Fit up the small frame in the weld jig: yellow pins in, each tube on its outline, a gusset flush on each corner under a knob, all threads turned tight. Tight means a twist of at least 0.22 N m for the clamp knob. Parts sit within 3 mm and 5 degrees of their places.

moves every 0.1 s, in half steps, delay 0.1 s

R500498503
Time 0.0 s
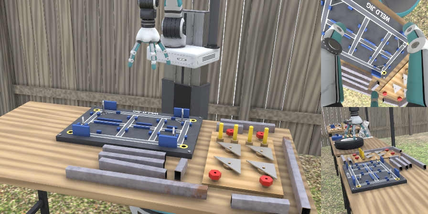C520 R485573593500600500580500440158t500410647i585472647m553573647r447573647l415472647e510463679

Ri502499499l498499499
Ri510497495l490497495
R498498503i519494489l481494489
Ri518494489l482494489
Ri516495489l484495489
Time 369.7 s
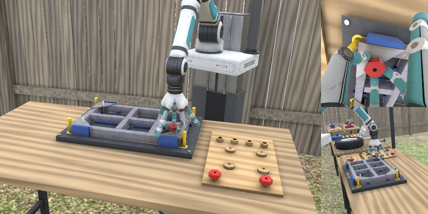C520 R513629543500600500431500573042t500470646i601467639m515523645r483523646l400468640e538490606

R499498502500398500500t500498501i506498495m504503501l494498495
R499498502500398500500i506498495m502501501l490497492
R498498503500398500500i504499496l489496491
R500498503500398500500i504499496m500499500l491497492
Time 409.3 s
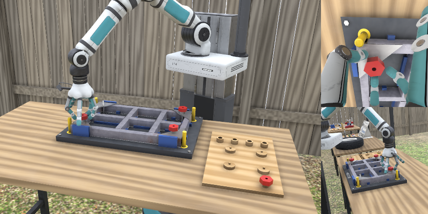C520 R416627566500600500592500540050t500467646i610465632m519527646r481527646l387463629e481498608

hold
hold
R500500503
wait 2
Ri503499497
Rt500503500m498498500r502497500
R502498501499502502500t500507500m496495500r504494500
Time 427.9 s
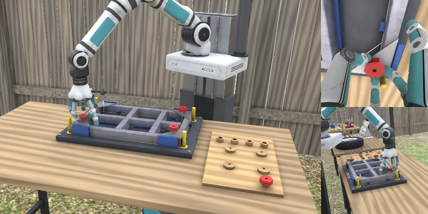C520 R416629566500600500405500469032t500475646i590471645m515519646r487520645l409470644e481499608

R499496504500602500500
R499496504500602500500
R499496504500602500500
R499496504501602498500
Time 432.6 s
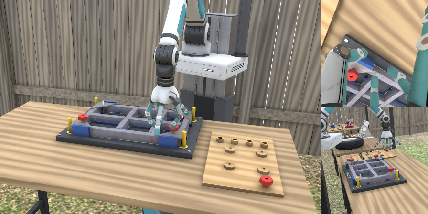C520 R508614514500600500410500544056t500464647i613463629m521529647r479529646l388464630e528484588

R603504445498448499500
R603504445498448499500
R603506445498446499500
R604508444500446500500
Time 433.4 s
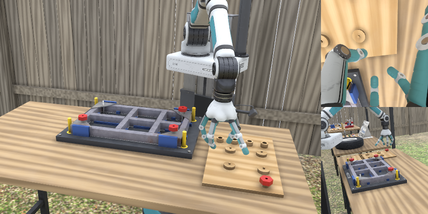C520 R555619488500600500406500465056t500464647i613463629m521529647r479529646l388464630e548500573

R601518447498450499500
R600524446498458499500
R598530449500468500500
R586540455500480500500
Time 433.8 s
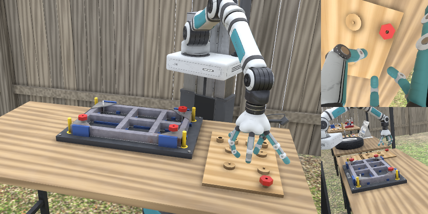C520 R577625475499600501423500437056t500464647i613463629m521529647r479529646l388464630e559517565

R570548464498490499500
R538546481
R513536495
R500518500
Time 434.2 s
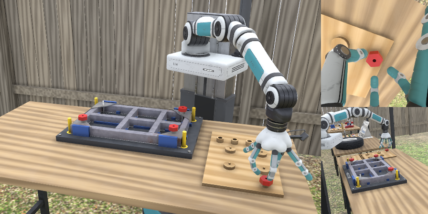C520 R587635470500600501426500433056t500464647i613463629m521529647r479529646l388464630e564534562

R498504503498500499500
hold
hold
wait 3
R497496505
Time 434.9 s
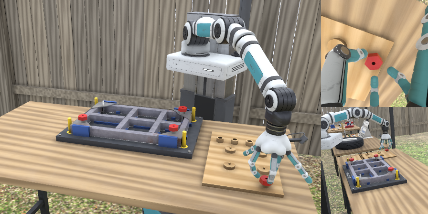C520 R587636470500600500426500433056t500464647i613463629m521529647r479529646l388464630e564534562

hold
hold
hold
R498508506t500504500m498497500r502497500l499500499
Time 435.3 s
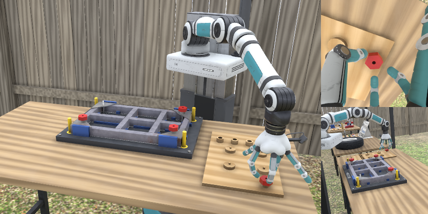C520 R586636470500600500426500433055t500464647i613463629m521529647r479529646l388464630e564534562

R499520509t500507500m496495500r504495500
R498524506t500510500m494492500r506492500
R499520504m493491500r506492500l498499498
R499512504t500508496i498501502m495494497r504494497l499499499
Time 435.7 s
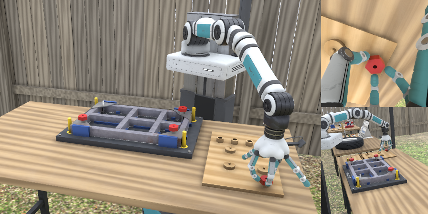C520 R586641470500600500426500433037t500474647i613463629m515521647r485521647l389464631e564536561

Rt500519490i496502504m490486492r510486492l501500501
Rt500529482i494502505m485479485r515479485l504501504
Rt500530480i494502505m484477484r516478484l507502506
Rt500529481i494502505l507502506
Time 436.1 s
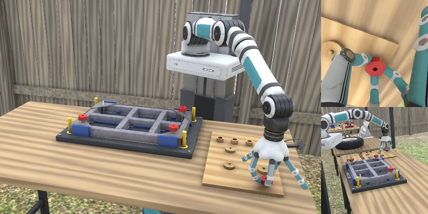C520 R586641470500600500426500433033t500477645i607465634m514521646r486520645l392465634e564537561

Rt500526483i494502505m486478485r515480486l506502505
Rt500521488i494502505m489482489r512484490l506502504
Rt500520489i494502504m490482490r511485491
R499494502i497501502
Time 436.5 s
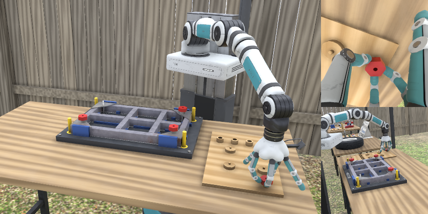C520 R586641470500600500426500433033t500477645i600468640m514521646r485520645l400467640e564537561

R499478504l504502503
R496462509i498501501l505502503
R480444525500496500500
R457436543500490500500i497501502l501500501
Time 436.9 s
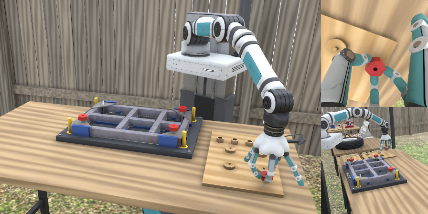C520 R584635472500600500427500432033t500476645i597469641m514521646r486520645l405469643e563528563

R437440561500484500500t500522488i497501502m489481489r512484490l502500501
R423454573500478500500t500523487m488481488r513484489l501500500
R416466580500468500500t500526484i499500500m487478486r515482487l498500499
R413472585502460501500t500528481m485476483r516479485l500500499
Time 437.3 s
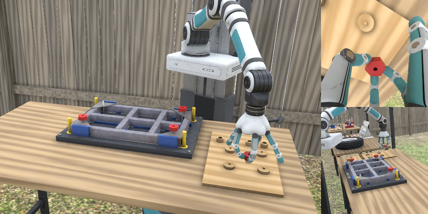C520 R569624487500600499440499420033t500477645i595470643m515521646r486520645l406469643e555504571

R411476587502456501500t500529481i499500500l501500500
R410478588502454501500i497501501l501500500
R409482590502454501500t500528482i496501502l503501501
R409484587502452501500
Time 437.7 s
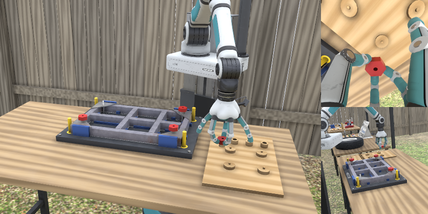C520 R549620506500600499470499405032t500477645i592470644m515521646r486520645l407469643e546488582

R409486587502452501500i497501501l504501502
R409488587500454500500
R409488587500454500500
R407488589502452501500
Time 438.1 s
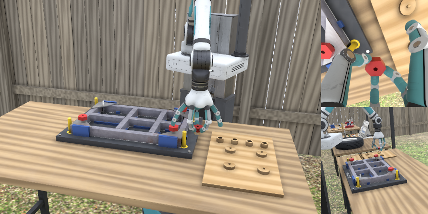C520 R529617525501600499506499400032t500477645i589471645m515521646r486520645l410470645e536478593

R409490590502452501500
R409492587502452501500
R409494587502452501500
R409494587500452503500
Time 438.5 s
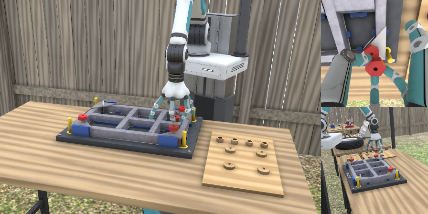C520 R506616547501600500545499411032t500477645i589471645m515521646r486520645l411471645e528473603

R407494589500452503500
R407496589500454500500
R409496587500454500500
R407496586502452501500
